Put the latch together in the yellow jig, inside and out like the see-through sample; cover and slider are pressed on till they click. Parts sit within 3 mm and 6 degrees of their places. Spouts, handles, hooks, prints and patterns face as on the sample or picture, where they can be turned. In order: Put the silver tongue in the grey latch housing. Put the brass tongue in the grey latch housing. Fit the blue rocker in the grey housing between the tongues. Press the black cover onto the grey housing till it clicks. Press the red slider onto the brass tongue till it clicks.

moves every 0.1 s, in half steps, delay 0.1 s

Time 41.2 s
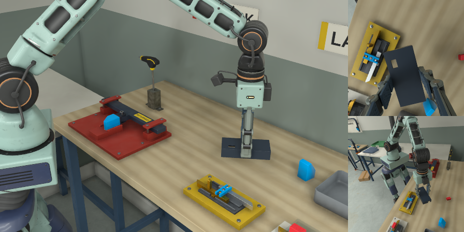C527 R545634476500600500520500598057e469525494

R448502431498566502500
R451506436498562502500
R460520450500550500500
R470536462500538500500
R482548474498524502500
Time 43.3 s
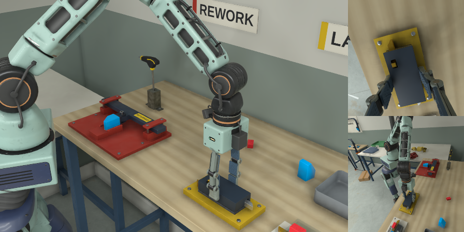C527 R531652457500600499574501567057e471526492

R500502500
R500502500
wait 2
R500508500
R500512500
R500518500
R500524500
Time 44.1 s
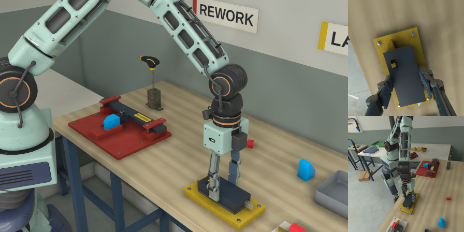C527 R531653457500600499574501567057e472527491

R500526500
R500530500
hold
hold
R500522500
R500516500
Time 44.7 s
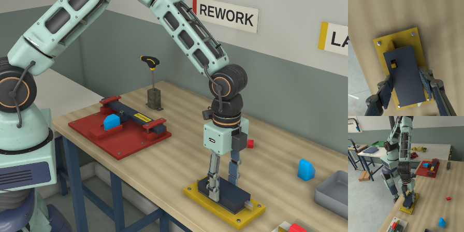C527 R531653457500600499574501567057e472527491

R500506500e500502502
R500500500e497500504
R500496500e498496500
R500492500e496494499
Re498496500
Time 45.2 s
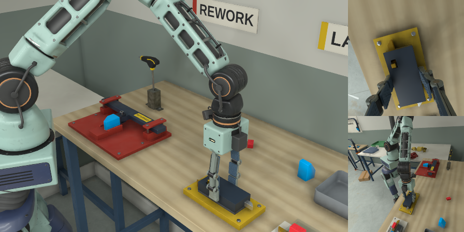C527 R531652457500600499574501567057e472527492

R500494500
hold
hold
R500500500
R500504500
hold
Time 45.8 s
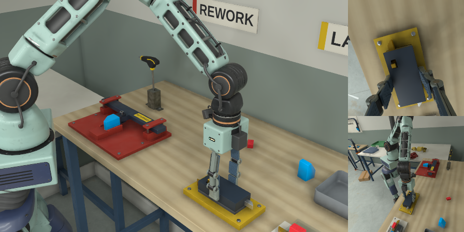C527 R531652457500600499574501567057e471527492

R500500500500500500513
hold
hold
hold
hold
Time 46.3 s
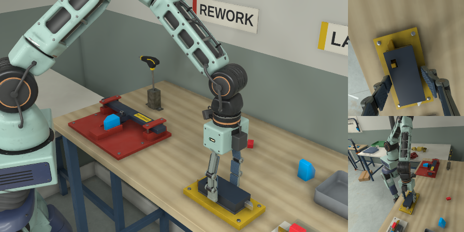C527 R531652457500600499574501567070e472527492

hold
R500490500
R500474500
R501452504
R504436511502504500494
R511438528502512500500
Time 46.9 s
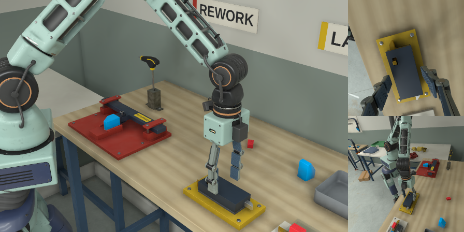C527 R531645458500600499575500567070e469524492

R520452548500520500485
R531474575500528502500
R538490590500536502488e504530554
R541500597500540500500e508538558
R544502606502540500491
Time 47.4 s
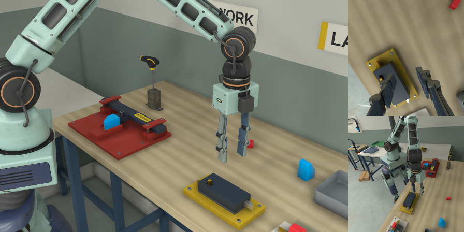C527 R539636475500600499589501546045e465524500

R544500606502540500500
R545502608502542500500
R544500606502542500500
R544500602502542498500
R543504599500542498500
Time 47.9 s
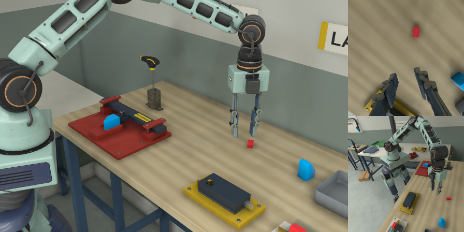C527 R551636503499600499600501509040e468536513

R538512592500538500500
R531528575502530500500
R526542556502524498500
R516548533502514498500
R507546516502506498500
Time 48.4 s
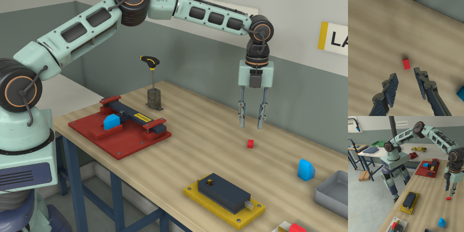C527 R560643524499600499598501480040e474552519

R503534505e502520509
R502520502
R500508502
hold
R500500498
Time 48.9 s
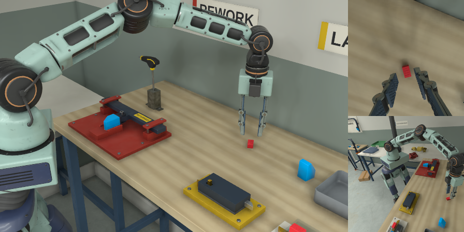C527 R560650525500600500598500478040e476557521

hold
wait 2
R500508498500502500500
R501516494500504500500
R499528496
R500536498
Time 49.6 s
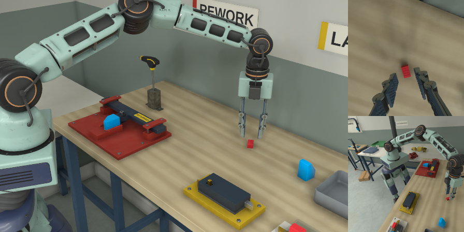C527 R561652524500600500597500476040e476558521

R500536500
R500526500
R500516502
R500510502
hold
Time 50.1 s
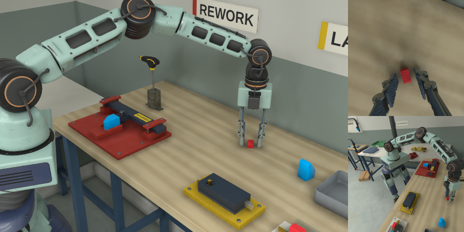C527 R560659524500600500597500476040e477561521

R500502500
R500500500500500500460
hold
hold
hold
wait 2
